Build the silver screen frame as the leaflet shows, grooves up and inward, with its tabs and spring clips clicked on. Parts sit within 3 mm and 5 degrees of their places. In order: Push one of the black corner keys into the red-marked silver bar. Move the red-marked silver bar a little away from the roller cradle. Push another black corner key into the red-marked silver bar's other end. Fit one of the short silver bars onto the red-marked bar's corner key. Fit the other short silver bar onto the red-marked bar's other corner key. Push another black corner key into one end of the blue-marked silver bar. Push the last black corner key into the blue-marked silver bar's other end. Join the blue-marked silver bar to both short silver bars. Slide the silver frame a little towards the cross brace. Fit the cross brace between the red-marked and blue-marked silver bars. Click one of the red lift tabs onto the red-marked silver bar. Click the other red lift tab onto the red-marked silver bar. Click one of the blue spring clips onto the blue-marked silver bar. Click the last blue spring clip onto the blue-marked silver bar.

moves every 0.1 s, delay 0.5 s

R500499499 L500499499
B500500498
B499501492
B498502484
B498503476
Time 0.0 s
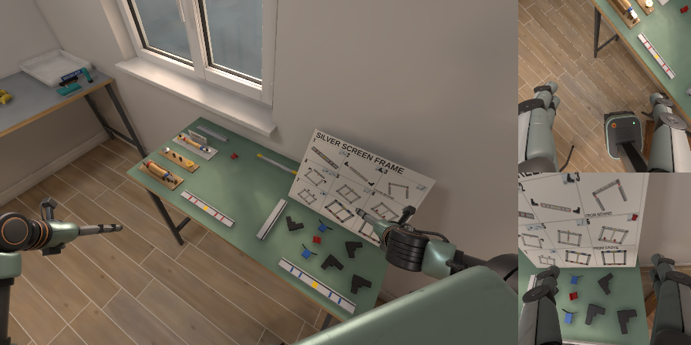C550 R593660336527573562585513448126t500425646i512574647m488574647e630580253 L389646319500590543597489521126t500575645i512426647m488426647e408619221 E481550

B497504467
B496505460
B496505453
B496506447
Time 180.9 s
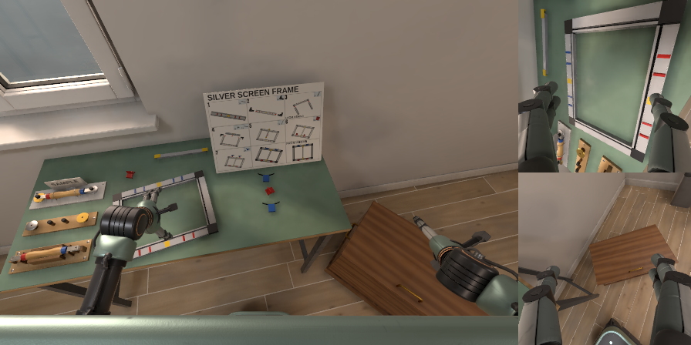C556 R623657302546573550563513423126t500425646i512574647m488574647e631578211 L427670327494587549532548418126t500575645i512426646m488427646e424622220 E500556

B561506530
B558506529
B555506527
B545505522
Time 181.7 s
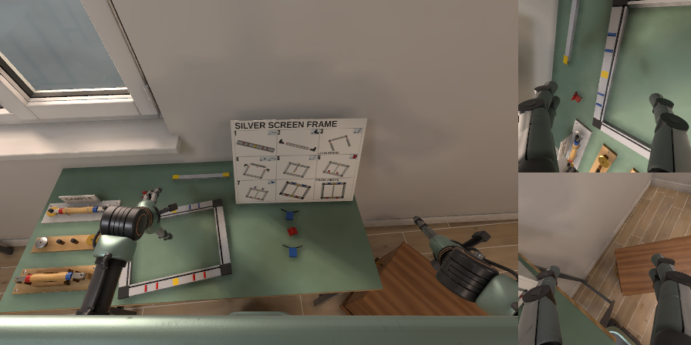C556 R623658302546573550563512423126t500425646i512574647m488574647e630578210 L427671327494587548532548418126t500575645i512426647m488426647e424622218 E500556

L501497496t500499500i500501500m500501500 B500500500
L503497496499501500500t500490500i500509500m500509500
L505498497497502500500t500487500i500512500m500512500
L510496495495503501500t500488500i500511500m500511500
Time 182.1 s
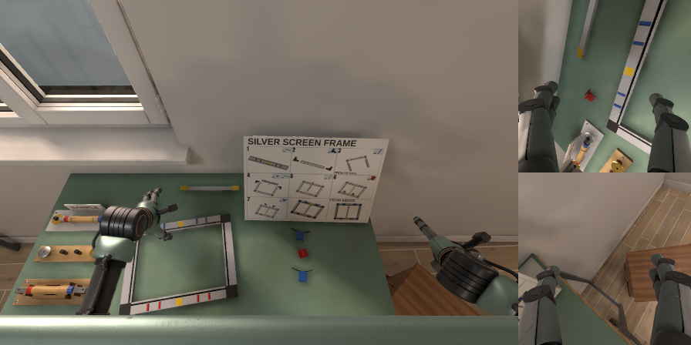C556 R623658301546573550563512423126t500425646i512574647m488574647e632578209 L427671326494587548532547418126t500575645i512426647m488426647e425622217 E500556

L515494492493505502500t500492500i500510499m500511500
L519495493492506502500t500494500i500510500m500511500
L520497497492506501500t500495500i500510500m500511500
L520500503492506501500t500495500i500511500m500511500
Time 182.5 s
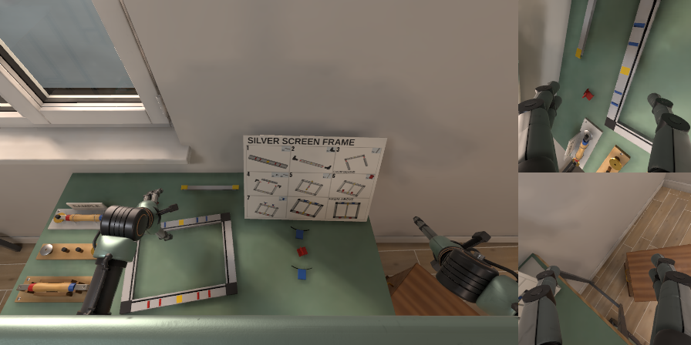C556 R623657303546573550563513424126t500425646i512574647m488574647e631578213 L428670327495588548531547417121t500569646i512431647m488431647e424623221 E500556

L517503510493505501500t500494500i500511499m500511497
L515506515493505501500t500493500i500511495m500511493
L513506516494504500500t500492500i500512489m500512488
L511506516495504500500t500491498i500512485m500512486
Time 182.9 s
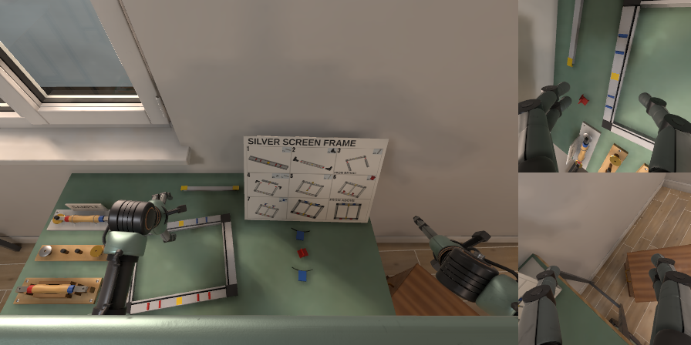C556 R623657302546573550563513423126t500425646i512574647m488574647e631578211 L435668323496592539523539411096t500558646i512445647m488445647e433624221 E500556

L510507516496504500500t500491495i500511488m500511490
L509507517497503500500t500491491i500510493m500511494
L508507517497503500500t500491488i500510498m500509498
L508508518497503500500t500489488i500506500m500505500
